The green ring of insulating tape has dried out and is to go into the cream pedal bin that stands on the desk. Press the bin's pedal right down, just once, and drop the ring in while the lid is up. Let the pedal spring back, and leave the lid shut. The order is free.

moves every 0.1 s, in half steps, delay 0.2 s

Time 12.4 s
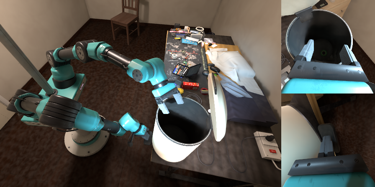C552 R511716332561576478428565526000 L534624334546559434418500442078

R499510502 L472474585512506507500
R499502502 L468484592517506511500
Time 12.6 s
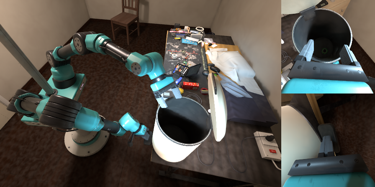C552 R511716332561576478428565526000 L532621340545561435418500443078

R499494502 L465488600519508512500
R499486502 L465490602519510512500
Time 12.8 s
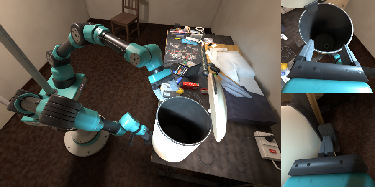C552 R511716332561576478428564526000 L529619350542566437416501445078

R500478500500498500500 L466490601517508511500
R500478500 L467492594511508509500
